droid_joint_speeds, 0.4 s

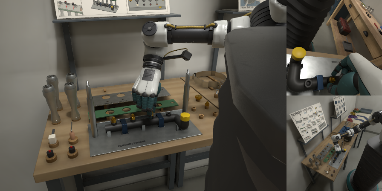R joints -3 41 92 77 -87 -90, 316 -361 56, 1 -1 -100, 1 100 -1, 9, tips 15 30 124, 15 64 125, 6 44 74, -10 40 66, -21 39 59. Torso joints 462. Base. Camera 162 186 393, 28 -85 -44, -95 -30 -2

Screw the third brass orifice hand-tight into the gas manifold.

[0.27, -0.22, -0.22, -0.32, -0.57, -0.65, 0.97, -0.002, 0.009, 0.000, 0.000, -0.010, 0.000, 0.000, 0.000, 0.000, 0.000, 0.000, 0.000, 0.000, 0.000, 0.000, 0.000, 0.000, 0.000, 0.000]
